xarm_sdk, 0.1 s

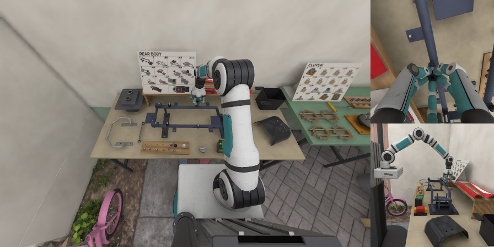R 676 92 196, 0 0 -100, -39 92 0, 19, tips 0 -15 146, 16 -5 144, 11 15 145, -11 15 145, -17 -6 144. Base. Head 0 57. Camera 13 188 906, 54 0 -84, 0 -100 0
arm.set_servo_cartesian([675.8, 91.9, 196.0, -179.9, -0.2, -156.7])
arm.set_gripper_position(100)
arm.move_thumb(0.0, -14.7, 145.7)
arm.move_index(15.5, -5.3, 143.9)
arm.move_middle(10.7, 14.6, 144.7)
arm.move_ring(-11.1, 15.4, 144.6)
arm.move_little(-16.7, -5.7, 143.7)
base.move(0.0, 0.0, 0.0)
head.move(0.1, 57.0)

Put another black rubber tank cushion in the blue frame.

arm.set_servo_cartesian([675.8, 91.9, 193.9, -179.9, -0.1, -156.7])
arm.set_gripper_position(19)
arm.move_thumb(0.0, -7.0, 141.6)
arm.move_index(8.7, -3.3, 140.6)
arm.move_middle(5.6, 7.5, 140.6)
arm.move_ring(-5.3, 9.1, 140.5)
arm.move_little(-9.0, -4.4, 140.0)
base.move(-0.1, 0.1, 0.0)
